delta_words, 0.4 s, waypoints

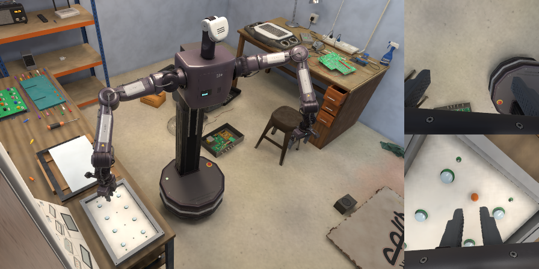R -377 1245 813, 0 100 0, 16 0 99, 22. L 656 1172 1184, 0 100 0, -90 0 -44, 110. Base. Camera 2069, 5 69 72, 100 -7 0

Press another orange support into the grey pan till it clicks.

R right 10 up 1 near 10 cw 9 L right 0 tipaway 0 B500500500
